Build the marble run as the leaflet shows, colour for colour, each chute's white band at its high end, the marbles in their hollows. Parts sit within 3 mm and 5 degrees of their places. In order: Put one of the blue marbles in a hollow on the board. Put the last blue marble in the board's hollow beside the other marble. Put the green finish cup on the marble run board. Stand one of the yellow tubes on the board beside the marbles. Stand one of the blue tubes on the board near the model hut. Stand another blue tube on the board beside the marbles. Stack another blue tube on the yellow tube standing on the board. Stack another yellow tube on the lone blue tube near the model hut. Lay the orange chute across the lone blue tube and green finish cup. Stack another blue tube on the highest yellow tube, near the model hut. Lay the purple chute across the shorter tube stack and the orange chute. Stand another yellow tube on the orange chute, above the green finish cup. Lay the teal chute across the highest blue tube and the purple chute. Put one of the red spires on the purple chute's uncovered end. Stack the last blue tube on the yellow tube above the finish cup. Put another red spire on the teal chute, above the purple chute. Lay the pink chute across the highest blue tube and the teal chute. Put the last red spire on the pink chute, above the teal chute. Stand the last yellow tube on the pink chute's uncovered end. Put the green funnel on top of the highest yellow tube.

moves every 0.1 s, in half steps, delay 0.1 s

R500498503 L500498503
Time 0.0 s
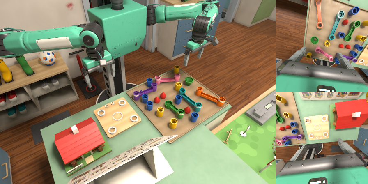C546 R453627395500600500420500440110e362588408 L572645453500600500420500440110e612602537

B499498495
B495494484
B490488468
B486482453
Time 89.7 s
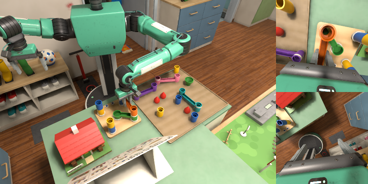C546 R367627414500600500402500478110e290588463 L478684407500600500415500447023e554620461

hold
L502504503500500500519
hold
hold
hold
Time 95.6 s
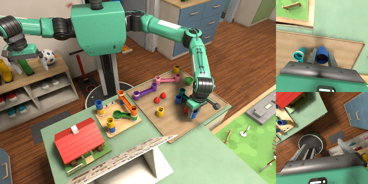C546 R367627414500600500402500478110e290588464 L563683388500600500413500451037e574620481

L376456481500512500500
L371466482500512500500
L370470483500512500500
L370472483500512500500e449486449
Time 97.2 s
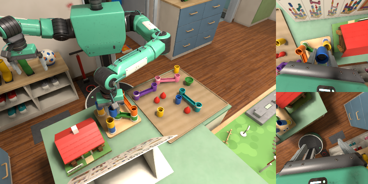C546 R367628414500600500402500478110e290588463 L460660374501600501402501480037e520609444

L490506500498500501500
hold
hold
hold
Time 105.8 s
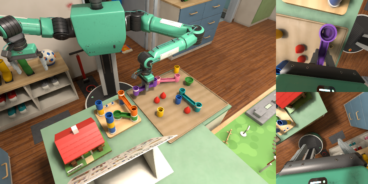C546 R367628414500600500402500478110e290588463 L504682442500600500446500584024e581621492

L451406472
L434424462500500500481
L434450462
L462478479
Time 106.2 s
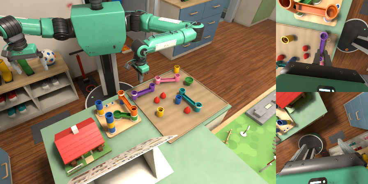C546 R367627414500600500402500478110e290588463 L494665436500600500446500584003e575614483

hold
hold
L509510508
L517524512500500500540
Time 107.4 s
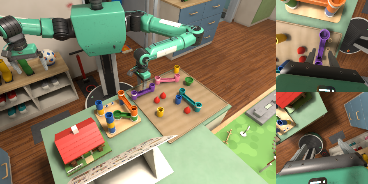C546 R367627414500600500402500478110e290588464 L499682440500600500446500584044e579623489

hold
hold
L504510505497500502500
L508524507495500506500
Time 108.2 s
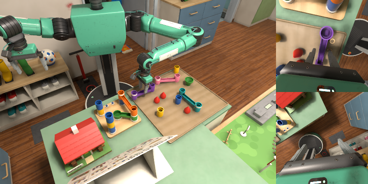C546 R367628414500600500402500478110e290588463 L501693441495600496445500584044e582628494

L498532501
L501518502500500500468
L501508502
hold
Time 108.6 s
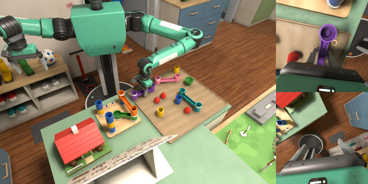C546 R367627414500600500402500478110e290588463 L501698441495600496446500584027e581630494

hold
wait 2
L498480501
L498456501
L497424500
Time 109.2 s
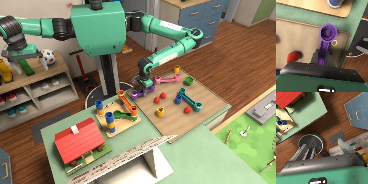C546 R367627414500600500402500478110e290588463 L501695441495600496445500584023e581629494

L493400498
L484388492502500499500e488448474
L472392486503500498500e477444460
L456402475
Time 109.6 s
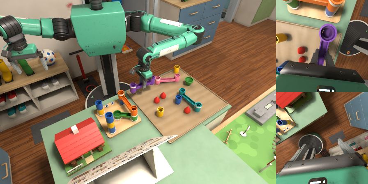C546 R367627414500600500402500478110e290587463 L499675439495600497445500584023e579618490

L442416466500500497500
L427434457500502497500
L417452450502502496500
L409470446e417476413
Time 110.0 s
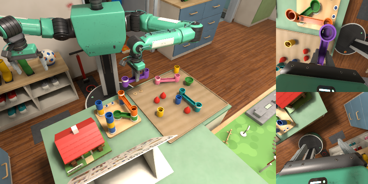C546 R367627414500600500402500478110e290588463 L485659431498600498446500584023e567611473

L406482445e413478421
L406494445500500500500
L409504446502500499500
L420520450
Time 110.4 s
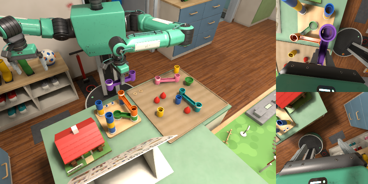C546 R367627414500600500402500478110e290588464 L465656420499600500446500584023e548608457

L435532461
L463536478497500500500
L486528491
L499516498
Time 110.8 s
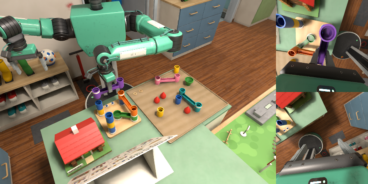C546 R367628414500600500402500478110e290588463 L453662412500600500446500584023e538611451

hold
hold
hold
L502498503
L502500503
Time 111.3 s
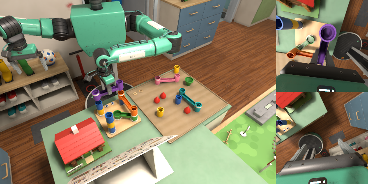C546 R367627414500600500402500478110e290588464 L453663412500600500446500584023e538612451

L504508502502500499500
L505518504504500495500
L505524504e491508494
L502524503e496504498
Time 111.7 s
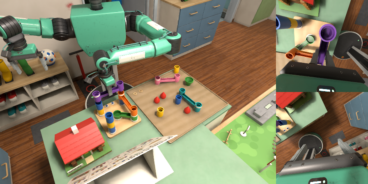C546 R367627414500600500402500478110e290587464 L454667412503600502446500584023e537613451

L502518503e500504500
Le499510498
L501500502
hold
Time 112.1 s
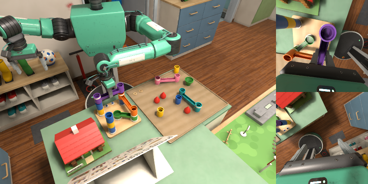C546 R367627414500600500402500478110e290587463 L454669412503600501446500584023e538614451

hold
hold
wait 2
L502496503
hold
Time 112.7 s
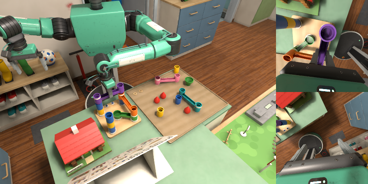C546 R367627414500600500402500478110e290587463 L454670412503600501446500584023e538614451

hold
hold
L501502504
L500508503500498500500
L500512503
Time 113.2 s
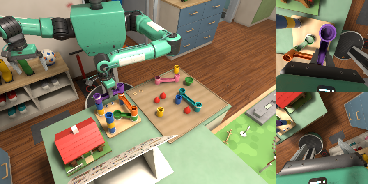C546 R367627414500600500402500478110e290587463 L454670412502600501446500584023e538615451

L501514502
L502514503
L502510503
L502508503
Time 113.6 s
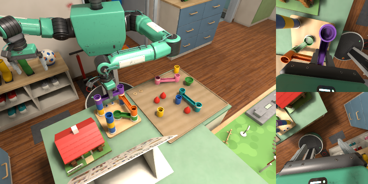C546 R367627414500600500402500478110e290587463 L454673412502600501446500584023e538616451

hold
hold
L501506502500500497519
hold
hold
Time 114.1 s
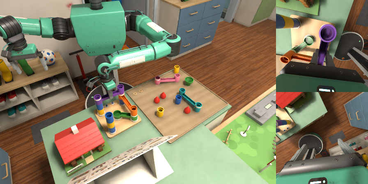C546 R367628414500600500402500478110e290587463 L454673412502600501446501584035e538616451

L502500503502500499500
hold
hold
hold
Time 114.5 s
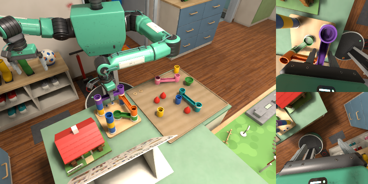C546 R367627414500600500402500478110e290587463 L454674412503600502446500584042e537616450

hold
L501480502
L504460502
L513434500500498500500e508464507
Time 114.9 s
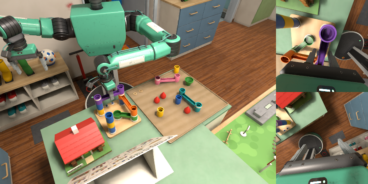C546 R367627414500600500402500478110e290587463 L454670412503600502446500584042e538615451

L529420498500494500500e518456514
L557430492498486501500e535466523
L582454489498480501500e552482533
L598480487500478503500e562500539
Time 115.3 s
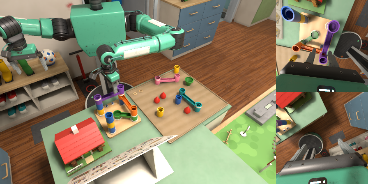C546 R367627414500600500402500478110e290588463 L465657410502600501438500579042e545607456

L602500486501478502507e560508540
L601516484500478500500e559516541
L599526485499478498507e553518540
L598532487498478501500e551522541
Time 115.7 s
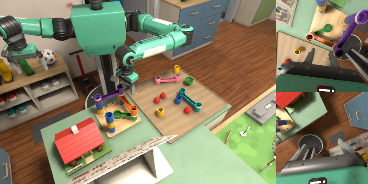C546 R367627414500600500402500478110e290588464 L486659407501600501426500568055e558610465

L596538485498476501500e545522539
L595544486498476501500
L592548486499478498500
L589548485497478500500
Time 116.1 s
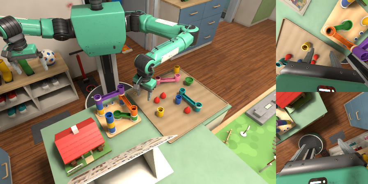C546 R367627414500600500402500478110e290588464 L506668403500600501416500554055e567615473

L586552488498480501500
L578550491500484500500
L562546493499490498500e515518516
L539534495e507510510
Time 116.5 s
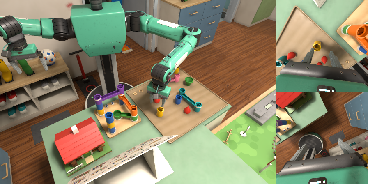C546 R367627414500600500402500478110e290588464 L522679400500600500410500544055e572620479

L519524498
L506510501
L503502500
hold
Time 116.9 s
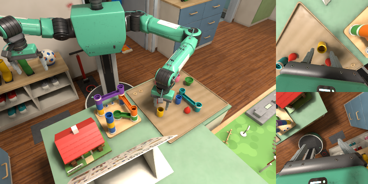C546 R367627414500600500402500478110e290588464 L525683400500600500410500544055e573621480

hold
L498518501
L500540500
L500560500
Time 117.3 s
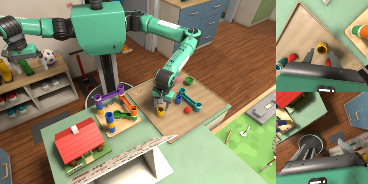C546 R367627414500600500402500478110e290588464 L524687399500600500410500544055e573623479

L501564502
L501548502
L500522503500500500472
L500506503
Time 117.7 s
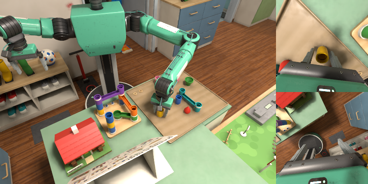C546 R367627414500600500402500478110e290588464 L525697399500600500410500543051e572628479

L500502503
hold
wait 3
L501482502e500490500
L498458501e499476496
